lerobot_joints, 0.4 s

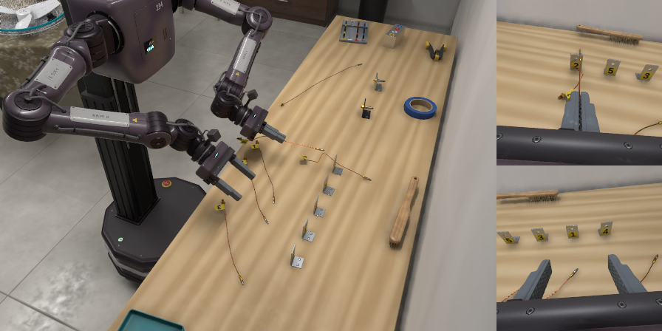R joints 86 79 -111 123 -10 -42 -79, 565 -293 137, 85 -1 -53, -1 -100 0, 75. L joints 70 18 -112 99 27 -85 -94, 565 -16 92, 91 8 -40, 9 -100 0, 1. Torso joints 724. Base. Camera 906 -1025 951, -30 67 -68, 91 41 0
{"right_j1.pos": 85.5, "right_j2.pos": 79.2, "right_j3.pos": -110.6, "right_j4.pos": 122.5, "right_j5.pos": -9.6, "right_j6.pos": -42.4, "right_j7.pos": -79.4, "right_grip.pos": 69, "left_j1.pos": 69.5, "left_j2.pos": 18.3, "left_j3.pos": -112.0, "left_j4.pos": 99.1, "left_j5.pos": 26.9, "left_j6.pos": -84.8, "left_j7.pos": -93.7, "left_grip.pos": 1, "t1.pos": 723.6, "forward.pos": 0.0, "left.pos": 0.0, "turn_left.pos": 0.0}

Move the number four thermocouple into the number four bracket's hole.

{"right_j1.pos": 85.0, "right_j2.pos": 84.3, "right_j3.pos": -110.7, "right_j4.pos": 123.1, "right_j5.pos": -7.9, "right_j6.pos": -38.2, "right_j7.pos": -83.5, "right_grip.pos": 69, "left_j1.pos": 67.8, "left_j2.pos": 13.8, "left_j3.pos": -110.3, "left_j4.pos": 94.9, "left_j5.pos": 25.6, "left_j6.pos": -85.1, "left_j7.pos": -93.4, "left_grip.pos": 3, "t1.pos": 723.6, "forward.pos": 0.1, "left.pos": -0.1, "turn_left.pos": 0.0}
